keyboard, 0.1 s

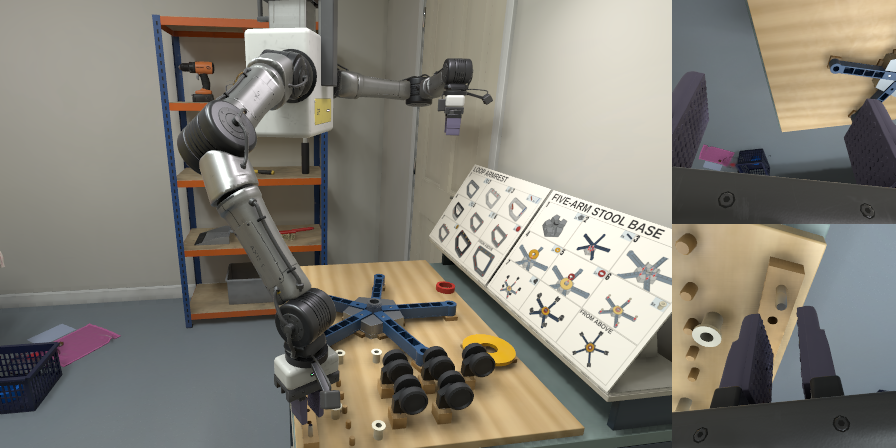R -45 502 581, 0 100 0, -83 0 -56, 20. L 362 94 1327, 0 100 0, -20 0 -98, 94. Base. Camera 1406, 0 29 96, 100 -1 0

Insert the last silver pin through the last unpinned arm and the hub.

R> d1 f5 s1
